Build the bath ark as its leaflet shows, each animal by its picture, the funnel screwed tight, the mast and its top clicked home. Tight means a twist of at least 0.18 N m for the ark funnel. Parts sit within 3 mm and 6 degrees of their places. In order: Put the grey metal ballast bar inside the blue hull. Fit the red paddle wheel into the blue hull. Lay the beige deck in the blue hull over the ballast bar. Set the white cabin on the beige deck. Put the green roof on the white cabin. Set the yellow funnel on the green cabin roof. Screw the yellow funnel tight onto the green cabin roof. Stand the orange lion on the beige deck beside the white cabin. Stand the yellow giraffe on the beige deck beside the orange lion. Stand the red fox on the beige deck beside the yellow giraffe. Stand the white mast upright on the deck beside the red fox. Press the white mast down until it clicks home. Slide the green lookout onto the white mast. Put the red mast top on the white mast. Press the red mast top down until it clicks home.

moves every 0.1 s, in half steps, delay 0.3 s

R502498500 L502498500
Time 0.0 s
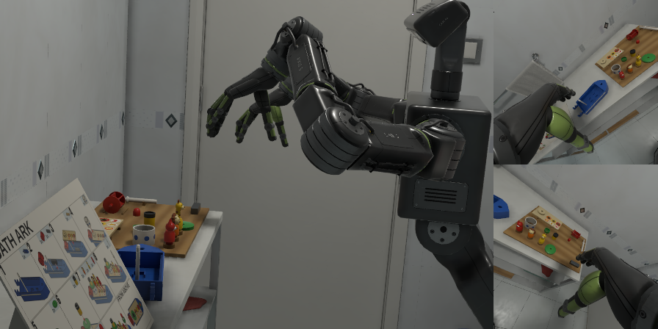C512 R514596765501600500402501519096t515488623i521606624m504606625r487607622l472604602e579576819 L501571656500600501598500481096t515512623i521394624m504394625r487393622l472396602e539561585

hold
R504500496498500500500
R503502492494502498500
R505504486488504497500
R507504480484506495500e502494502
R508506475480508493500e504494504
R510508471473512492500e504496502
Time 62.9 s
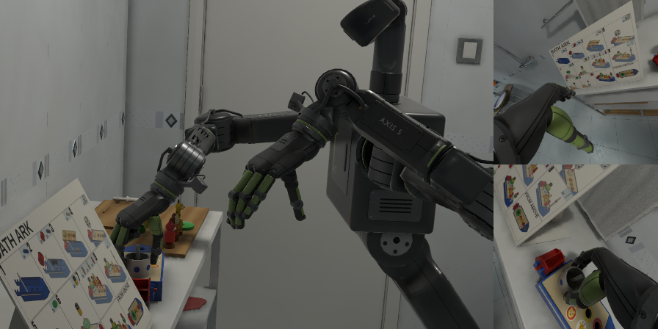C512 R452639643499600499413499451060t515508625i524584626m506584626r490543557l478541551e484586733 L511589564500600500591500542096t515512623i521394624m504394625r487393622l472396602e593573538

Rl501499504
R501482504r500501503l501499504
R501456504r500500502
R505432519
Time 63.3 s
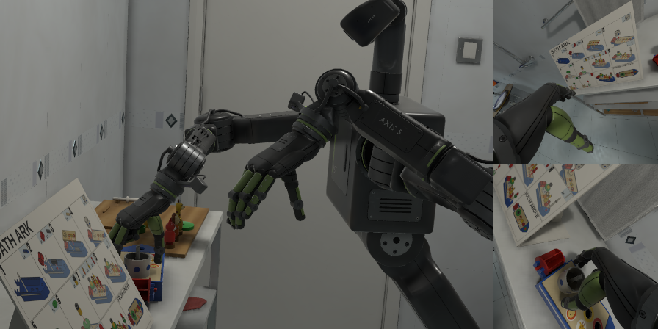C512 R452638643499600499413499451075t515502624i524592626m506592626r490541562l478540556e484586733 L511589564500600500591500542096t515512623i521394624m504394625r487393622l472396602e593573538

R509422545r500499501
R513434577r500499501e511460569
R517458603
R519480617500500500500r500499501
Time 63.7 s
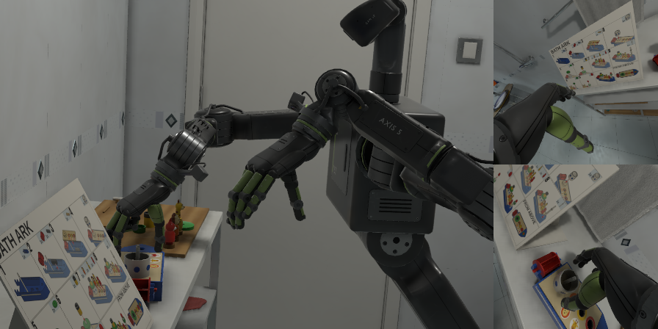C512 R452628646499600499413499451075t515502624i524592626m506592626r490541565l479539559e484580738 L511589564500600500591500542096t515512623i521394624m504394625r487393622l472396602e593573538

R517494619502500500500
R517500619
R519500619e567496605
R519500619e576488601
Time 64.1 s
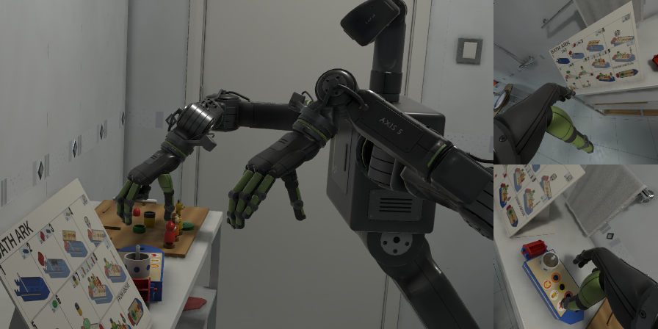C512 R455621668499600499413498451075t515502624i524592626m506592626r490540566l479539559e492577760 L511588565500600500591500542096t515512623i521394624m504394625r487393622l472396602e593572538

R520498621
R518500621
R518500621
R517500619
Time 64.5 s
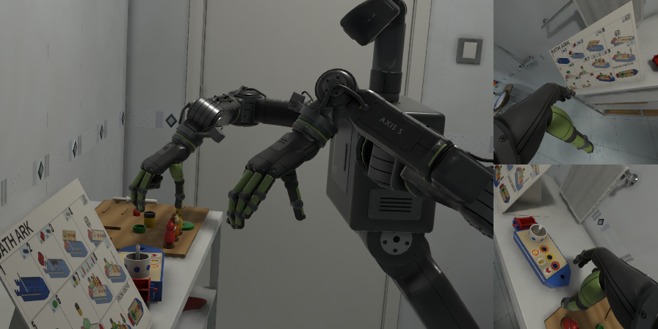C512 R459621693499600499413499451075t515502624i524592626m506592626r490540566l479539559e508576782 L511589564500600500591500542096t515512623i521394624m504394625r487393622l472396602e593573538

R517500619502500500500
R517504619
R517506619
R517522611
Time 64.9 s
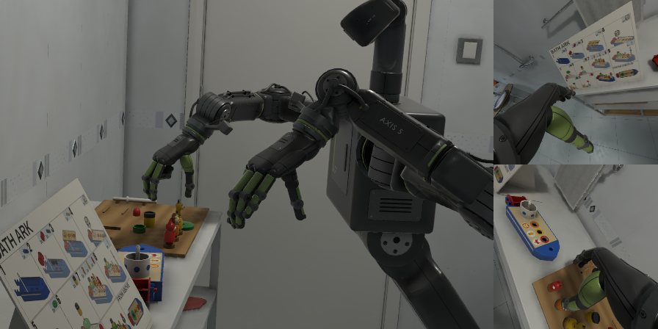C512 R463621723499600499413499451075t515502624i524592626m506592626r490540566l479539559e530575796 L511588565500600500591500542096t515512623i521394624m504394625r487393622l472396602e593573538

R515546601
R510568582
R505582554
R503580528
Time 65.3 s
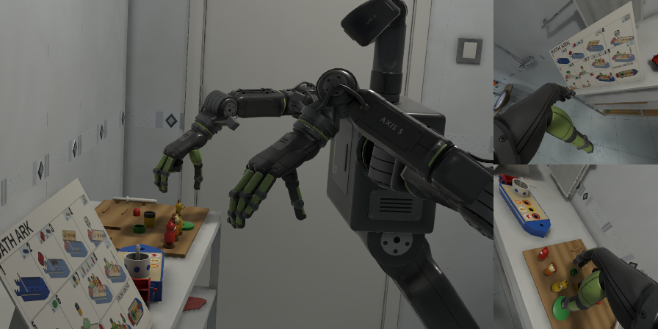C512 R466627747499600499413499451075t515502624i524592626m506592626r490540566l479539559e550574802 L512588565500600500591500542096t515512623i521394624m504394625r487393622l472396602e593573538

R500564510
R499540502
R500516500
R500504500
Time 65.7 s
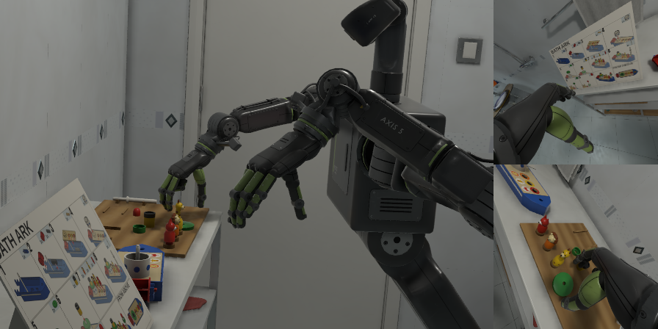C512 R467643755500600499413499451075t515502624i524592626m506592626r490540566l479539559e552574803 L512588565500600500591500542096t515512623i521394624m504394625r487393622l472396602e593573538

hold
hold
hold
hold
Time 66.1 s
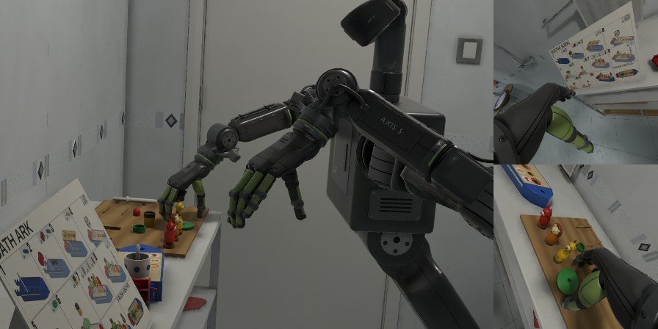C512 R467646755500600500413499451075t515502624i524592626m506592626r490540566l479539559e551575802 L512588565500600500591500542096t515512623i521394624m504394625r487393622l472396602e593573538

hold
R497498497
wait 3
R500518500
R498532499502500500500
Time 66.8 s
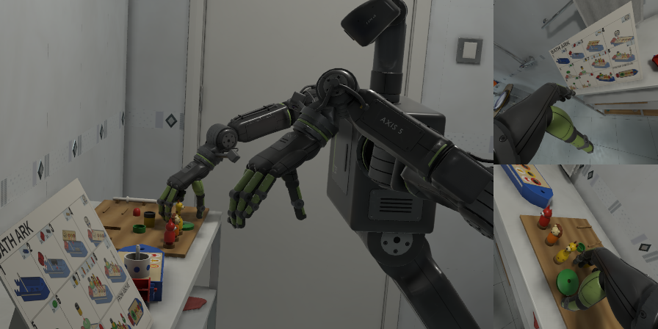C512 R467645754500600500413499451075t515502624i524592626m506592626r490540566l479539559e551575802 L512588565500600500591500542096t515512623i521394624m504394625r487393622l472396602e593573538

R498526499
R498508499
hold
hold
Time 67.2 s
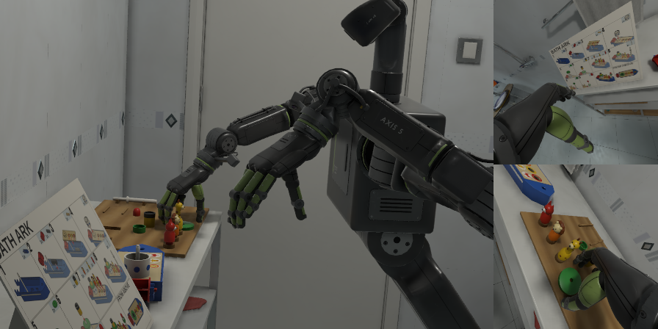C512 R466650754500600500413500451075t515502624i524592626m506592626r490540566l479539559e549576802 L512588565500600500591500542096t515512623i521394624m504394625r487393622l472396602e593573538

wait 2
R502502501t500505500i500497500m500495500
R505502503500500498500
Ri500497500
Rt500505500i500497500m500495500
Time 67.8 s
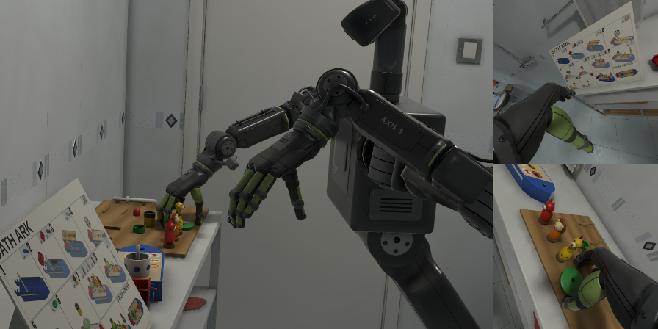C512 R466650754499600500413500451074t515503624i524591626m506591625r490540566l479539559e549576802 L512588565500600500591500542096t515512623i521394624m504394625r487393622l472396602e593573538

R500502502i500497500m500495500
Rt500504500i500496500m500495500
Rt500504500m500495500
Rt500505500i500496500m500495500
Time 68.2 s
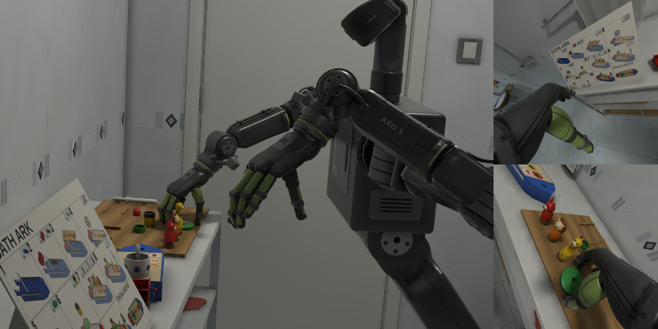C512 R467650754500600500413500451065t515507624i524587626m506586625r490540566l479539559e549576802 L512588565500600500591500542096t515512623i521394624m504394625r487393622l472396602e593573538

Ri500496500m500495500
Rt500505500i500496500m500495500
Ri500496500m500498500
Rt500499500i500495500m500501500
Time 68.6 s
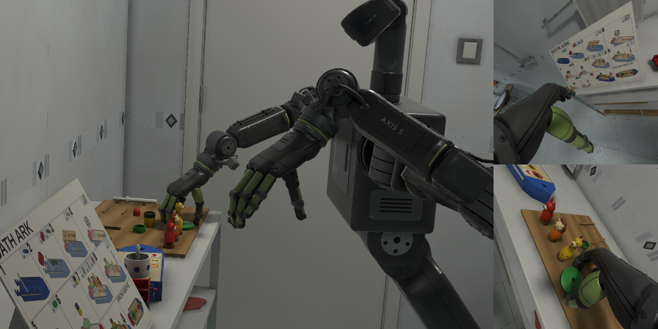C512 R467650754500600500413500451057t515510624i524584626m506581625r490540566l479539559e549576802 L512588565500600500591500542096t515512623i521394624m504394625r487393622l472396602e593573538

Rt500499500
R500498502i500495500
R500472502i500495500
R500440500i499498500
R499408494t501508499i499498499m500497499r500500499
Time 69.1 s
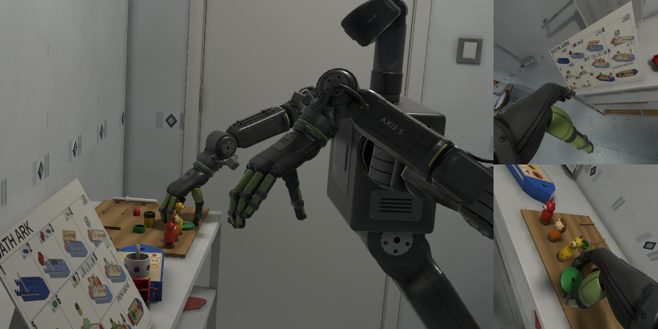C512 R467650755500600500413500451056t515510624i524580626m506581625r490540566l479539559e549576802 L512588565500600500591500542096t515512623i521394624m504394625r487393622l472396602e593573538

R499390486t501516499i499496499m500494499r500500497l500500498
R498382474t501520498i499492499m500491498l501500497
R494386460t501517498i499491499r500500497
R490404434t501517498i499489499m500490499r500500497l501501497
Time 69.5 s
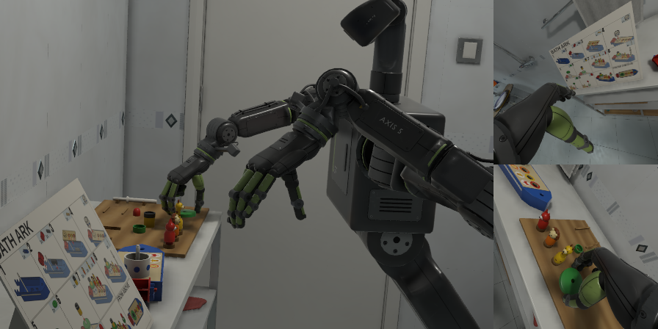C512 R467636754500600500413500451054t515511624i524579625m506580625r490540566l479539559e552574803 L512588565500600500591500542096t515512623i521394624m504394625r487393622l472396602e593573538

R486428409r500500497
R483464391r500500497l500500498
R481494381t500518498m500491498r500500497l500500498
R482510377
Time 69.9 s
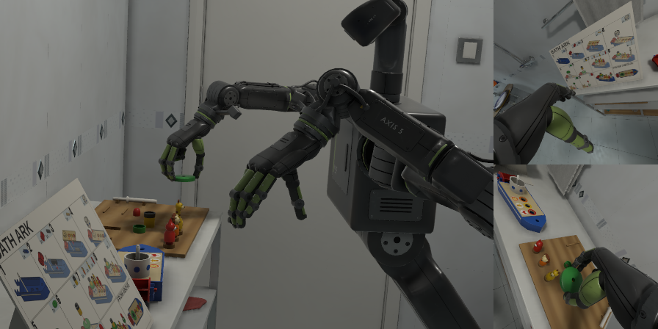C512 R465612740500600500413500451051t515513624i524579625m506579625r491540561l479540555e543574801 L512588565500600500591500542096t515512623i521394624m504394625r487393622l472396602e593573538

R484514376r500501498l500501498e399482449 Le500500498
R484514378e401478440
R482512379e402492427
R484516378r499501499l500501499e403506415 Le500500502
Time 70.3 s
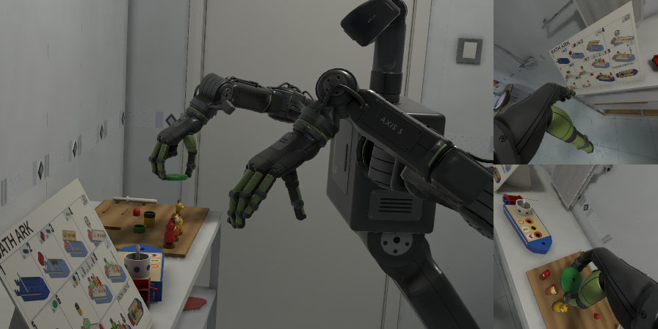C512 R461613714501600501413501451051t515512624i524578626m506579625r491540558l479540553e520575791 L511588565500600500591500542096t515512623i521394624m504394625r487393622l472396602e593573538

R484512378e413504406
R484514378e421504398
R486514378r500501499l500501499
R486512378
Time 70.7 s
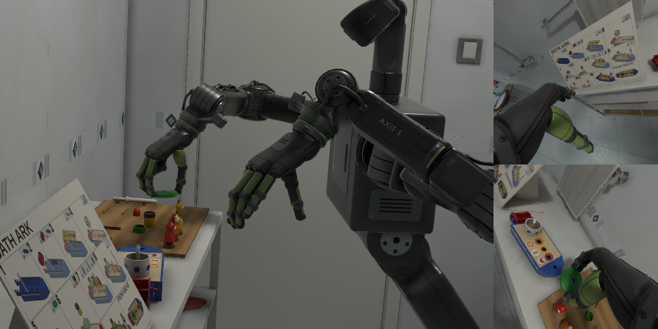C512 R458615690501600501413501451051t514512624i524578626m506579625r490541557l479541552e500574773 L511588565500600500591500542096t515512623i521394624m504394625r487393622l472396602e593573538

R487514382
R487516390
R489518404e476506405
R491522430e487506431
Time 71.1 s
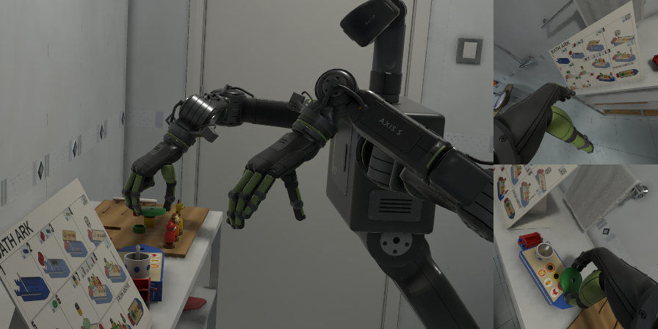C512 R454619663500600502413501451051t514512624i524578626m506579625r490542556l478542551e487576749 L511589564500600500591500542096t515512623i521394624m504394625r487393622l472396602e593573538

R496522458
R500516482
hold
R500498502
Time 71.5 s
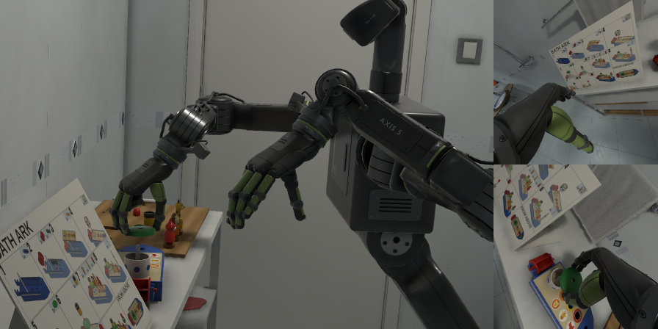C512 R452624644500600502413501451051t514512624i524578626m506579625r490542556l478542551e483577733 L511589564500600500591500542096t515512623i521394624m504394625r487393622l472396602e593573538

hold
hold
hold
hold
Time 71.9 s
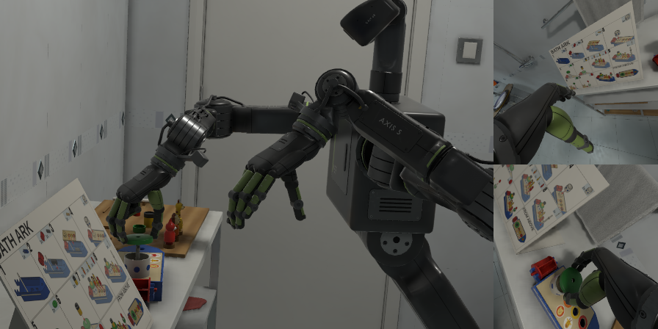C512 R452625643500600501413500451051t514512624i524578626m506579625r490542556l478542551e483578732 L511589564500600500591500542096t515512623i521394624m504394625r487393622l472396602e593573538

hold
R503498505
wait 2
R502496501
hold
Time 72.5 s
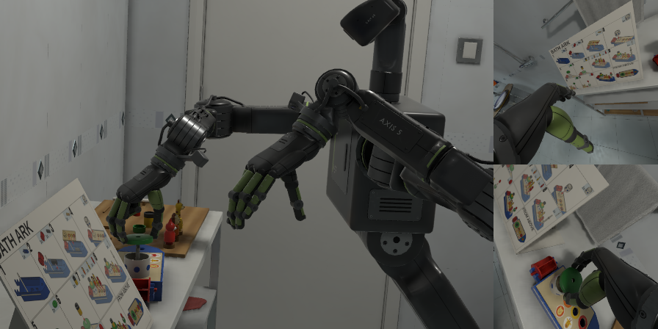C512 R452625643500600501413500451051t514512624i524578626m506579625r490542556l478542551e483578732 L511589564500600500591500542096t515512623i521394624m504394625r487393622l472396602e593573538

R502498501
R504502501505500505500
R506504499510500508500
R503500497508500506500
R502500500505500503500
R503500503502500501500
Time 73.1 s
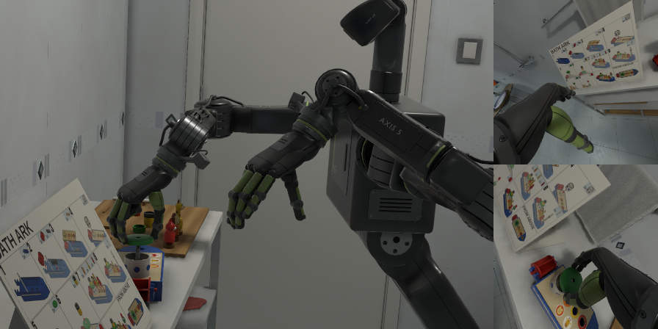C512 R452626643497600505413500451051t514512624i524578626m506579625r490542556l478542551e483577730 L511588564500600500591500542096t515512623i521394624m504394625r487393622l472396602e593573538

hold
hold
hold
hold
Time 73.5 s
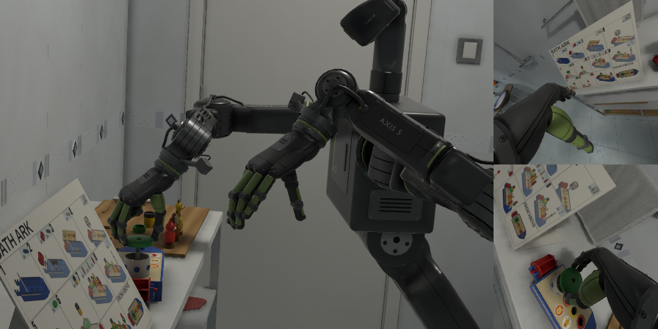C512 R452626643495600507413499451051t514512624i524578626m506579625r490542556l478542551e483577729 L511588564500600500591500542096t515512623i521394624m504394625r487393622l472396602e593573538

R500508500
R500522500
R500530502
R500528502
R500518502
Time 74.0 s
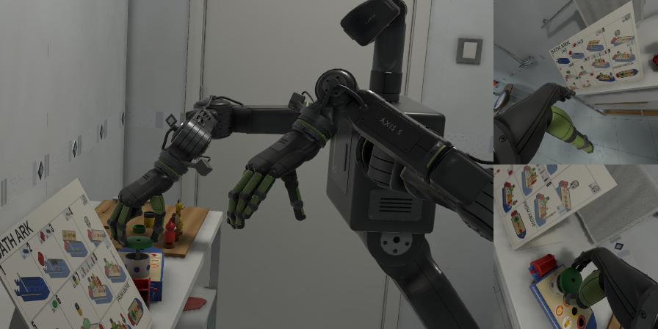C512 R452629642495600507413500451051t514512624i524578626m506579625r490542556l478542551e483579729 L511589564500600500591500542096t515512623i521394624m504394625r487393622l472396602e593573538

hold
hold
R503498503t502519498i500491499m499491498r500501499
hold
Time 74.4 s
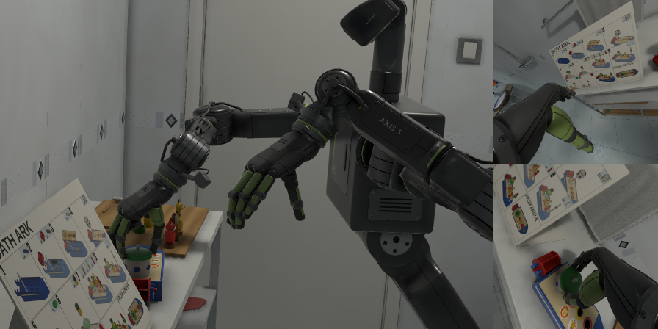C512 R452633642495600507413499451051t514512624i524578626m506579625r490542556l478542551e483581729 L511589564500600500591500542096t515512623i521394624m504394625r487393622l472396602e593573538

hold
R500498502
hold
Rt500514498i499493499m500493498
Rt500505500i500498500m500498500
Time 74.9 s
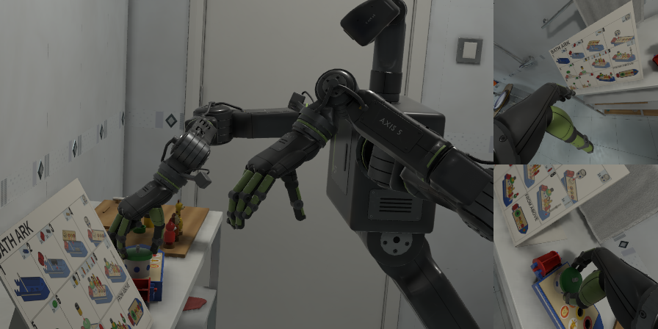C512 R452633643495600507413499451051t515512625i524578626m506579625r490543555l478542551e483581729 L511589564500600500591500542096t515512623i521394624m504394625r487393622l472396602e593573538

Rt500499500i500501500m500501500
Rt500497500i500503500m500503500
Rt500495500i500505500m500505500
Rt500490500i500512500m500511500r500498504l500498504
Rt500493500i499510500m500509500r500499503l500499503
Rt500497500i499506500r500498507l501498506
R501494506r500499504l500500503
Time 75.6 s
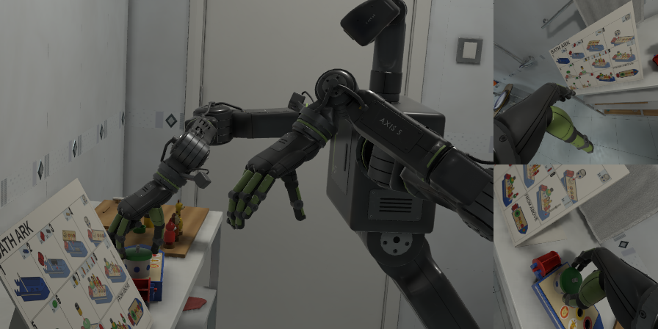C512 R452633643495600507413499451060t515508625i525582626m506583625r490543556l478542551e483581729 L511589564500600500591500542096t515512623i521394624m504394625r487393622l472396602e593573538

R502478518l500500503
R500464535r500500502l500500502
R497470571498498500500e508480564
R494484602r500500502e519484600
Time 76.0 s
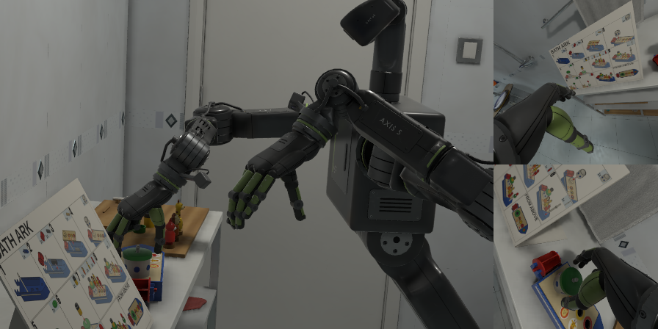C512 R452632643495600507413500451073t515503625i524591626m506591625r490540562l478540556e483580730 L511589564500600500591500542096t515512623i521394624m504394625r487393622l472396602e593573538

R495494621498498499500r500500502l500500501
R496500625498496499500r500500502
R496504625498496499500
R496504625l501499501
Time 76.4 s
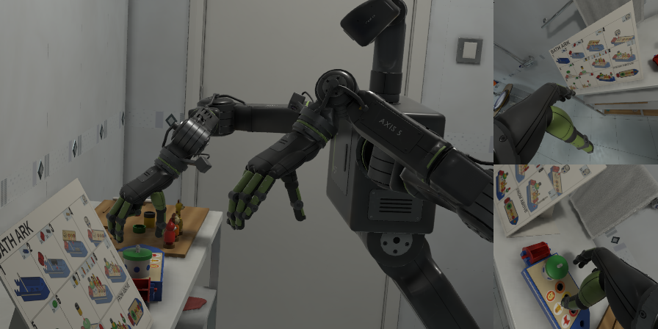C512 R451627660495600506413499450073t515503625i524591626m506591625r490540564l478540558e487578750 L511589564500600500591500542096t515512623i521394624m504394625r487393622l472396602e593573538

R494504625500498498500e565490595
R494504625497498497500
R494502625497498497500
R496502625498496499500
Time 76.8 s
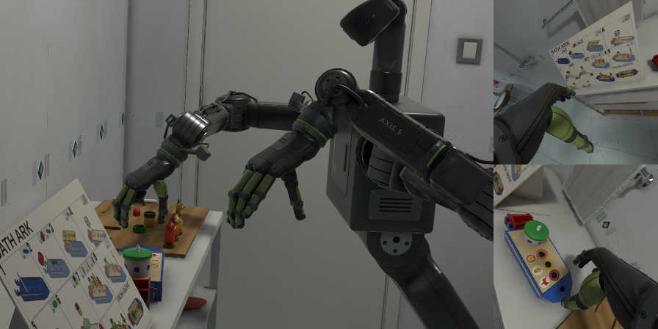C512 R449629687496600504414499448073t515503625i524591626m506591625r490540566l479539559e500578773 L511588565500600500591500542096t515512623i521394624m504394625r487393622l472396602e593573538

R494504625
R494504625500498498500
R493504623500496498500
R495506621498496499500
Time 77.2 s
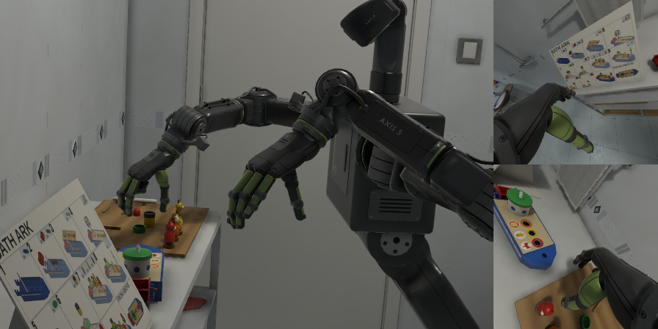C512 R448629713498600502416499446073t515503625i524591626m506591625r490540566l479539560e517577789 L511588565500600500591500542096t515512623i521394624m504394625r487393622l472396602e593573538

R495516613
R495524598500498498500e535496516
R496532567
R497534538
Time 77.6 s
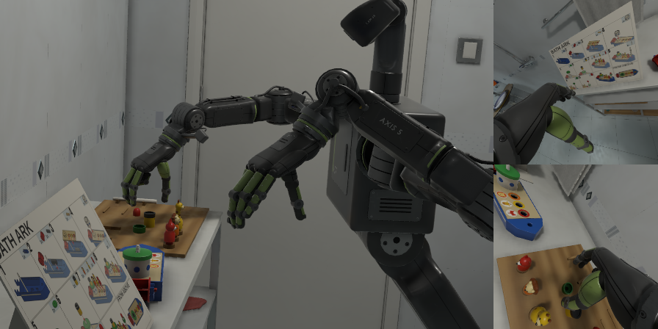C512 R446632743499600500417499445073t515503625i524591626m506591625r490540566l479539560e530577796 L511588565500600500591500542096t515512623i521394624m504394625r487393622l472396602e593573538

R501524514
R501508504
hold
hold
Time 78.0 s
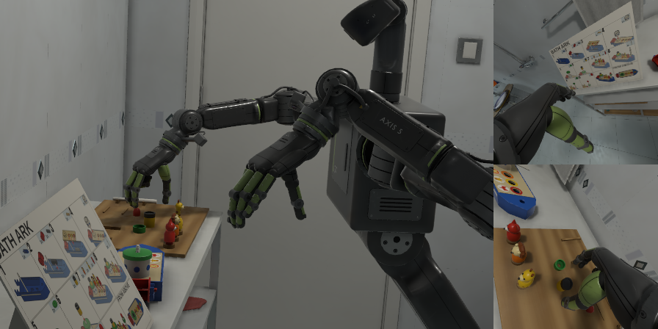C512 R445638753500600500417500444073t515503625i524591626m506591625r490540566l479539560e533578797 L511588565500600500591500542096t515512623i521394624m504394625r487393622l472396602e593573538

hold
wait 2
R499498496
hold
hold
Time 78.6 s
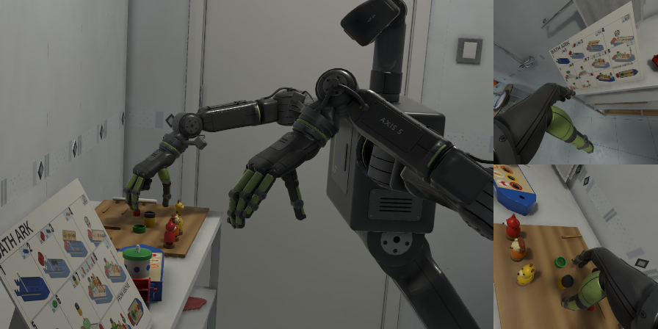C512 R445639753500600500417500444073t515503625i524591626m506591625r490540566l479539560e533578797 L511588565500600500591500542096t515512623i521394624m504394625r487393622l472396602e593573538

hold
R502512500t500511500i500490500m501488500
R502526500500498500500
R500530500t500510500i500490500m500488500
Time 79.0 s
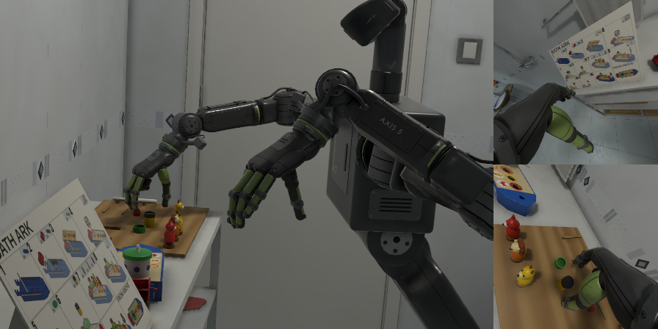C512 R445639752500600500417500444072t515503625i524590626m506590625r490540566l479539560e532578797 L511588565500600500591500542096t515512623i521394624m504394625r487393622l472396602e593573538

R500524500t500502500
R502514500t500502500i500495500
Rt500502500
Rt500504500
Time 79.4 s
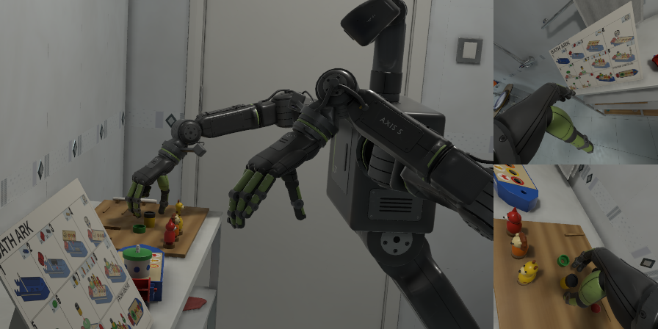C512 R445644752500600500418500443050t515514625i524579626m506577626r490540566l479539560e531579797 L511588565500600500591500542096t515512623i521394624m504394625r487393622l472396602e593573538

R500498500t500503499i500498499m500498499
Rt500502500i500500499m501500500
Ri500501500
Rm500501500
hold
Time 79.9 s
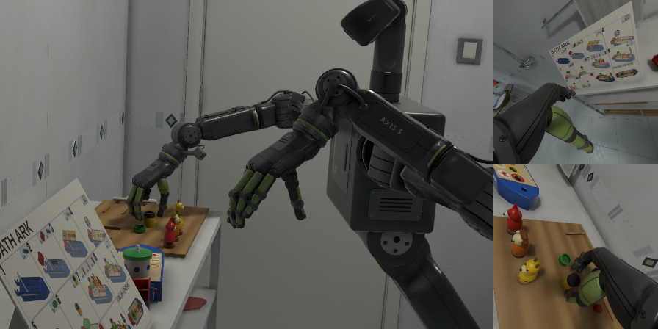C512 R445645752500600500418500443044t515517625i524577625m507576625r490540566l479539560e531579797 L511588565500600500591500542096t515512623i521394624m504394625r487393622l472396602e593573538

Rt500506500i500495500m499495500
R502498501m500495500
R503498503500502500500t500506500i500495500m500495500
R503498503t500505500i500495500m500495500
Rt500505500i500495500m500495500
Rt500505500i500495500m500495500
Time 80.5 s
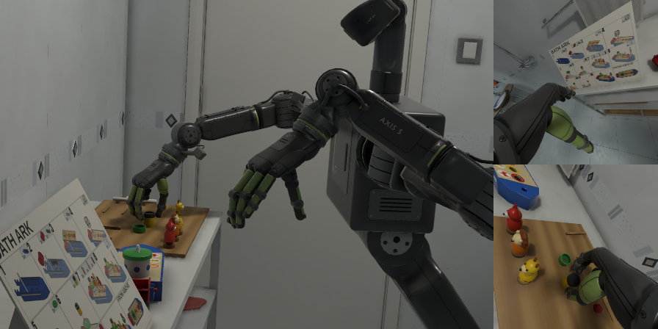C512 R445645753500600500417500444033t515523625i524571625m506571625r490540566l479539560e532579797 L511588565500600500591500542096t515512623i521394624m504394625r487393622l472396602e593573538

Rt500505500i500495500m500495500
Rt500503500i500495500m500495500
Rt500504499i500498500m500499500
Rt501511497i499496499m500497499r500500498l500500499
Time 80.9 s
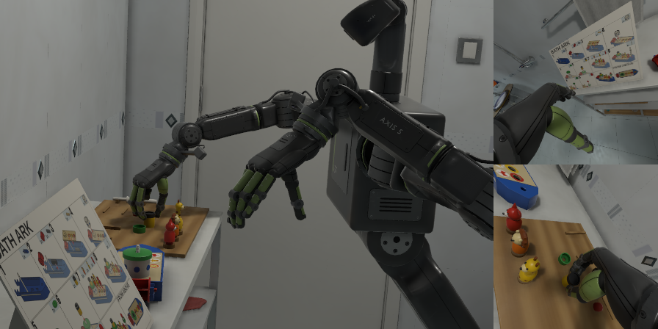C512 R445645753500600500417500444024t515527625i524566626m506566625r490540566l479539560e532579797 L511588565500600500591500542096t515512623i521394624m504394625r487393622l472396602e593573538

Rt501518495i499494498m500495497r500500497l500500497
Rt502518494i499492497m500492496l501500497
Rt502518494i499490497m500491496r500500497
Rt502518495r500500497l501501497
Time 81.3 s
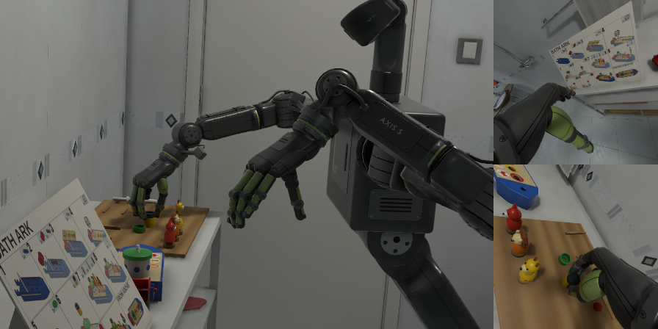C512 R445645753500600500417500444021t515529624i524566626m506566625r490540564l479539558e532579797 L511588565500600500591500542096t515512623i521394624m504394625r487393622l472396602e593573538

R501494498
R501474489500494500500m499491497r500500497l500500498
R502450475500486500500r499500497l500500498
R504444439500472500500
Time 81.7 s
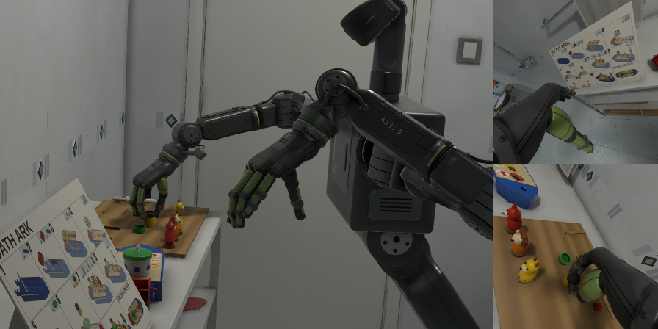C512 R446645752500600500417500444021t515529624i524565625m507565625r491540561l479540555e532579797 L511588565500600500591500542096t515512623i521394624m504394625r487393622l472396602e593573538

R506450406500456500500
R507462387500446498500r500501498l500501498e441496471
R505470379500442500500e431494462
R505474377500442500500
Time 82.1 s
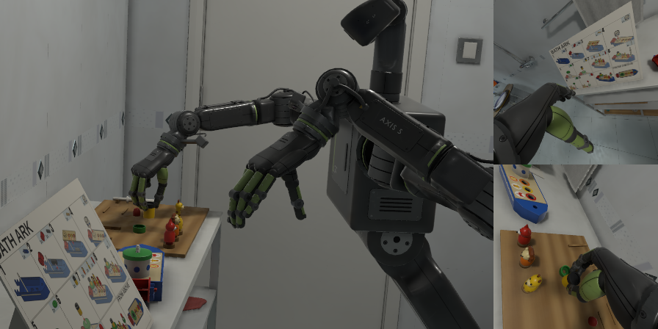C512 R446635740500600500430500428021t515529625i524565625m506565625r490540558l479540553e527578795 L512588565500600500591500542096t515512623i521394624m504394625r487393622l472396602e593573538

R507476379500442500500
R507476379500442500500i498490497r500502499l500501499
R509476378498442500500
R509476378498442500500e425498413
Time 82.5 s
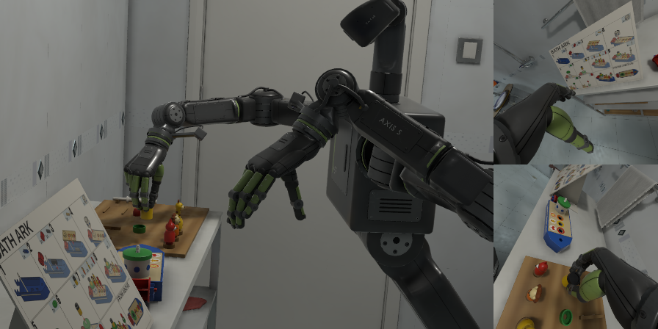C512 R448629714500600501467501405021t515529625i524565625m506565625r490541557l479541551e511578785 L511588565500600500591500542096t515512623i521394624m504394625r487393622l472396602e593573538

R509476380500442500500e426494399
R507474379500442500500e430492385
R507476379498442500500
R510474380498442500500
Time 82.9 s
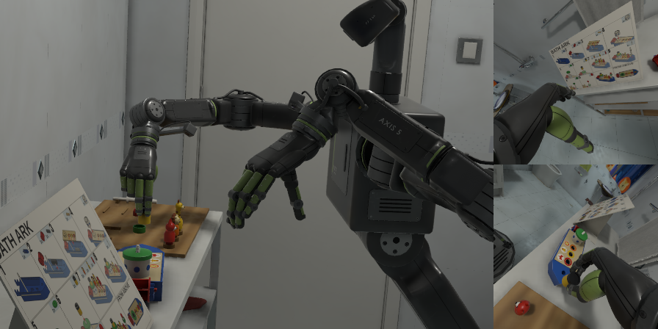C512 R449624688500600500511501401021t515529625i524565625m506565625r490543556l478542550e495578765 L511588565500600500591500542096t515512623i521394624m504394625r487393622l472396602e593573538

R510476382500442500500
R509482388500446502500
R508488399499452502500e493480347 Le500502500
R506498426498464500500
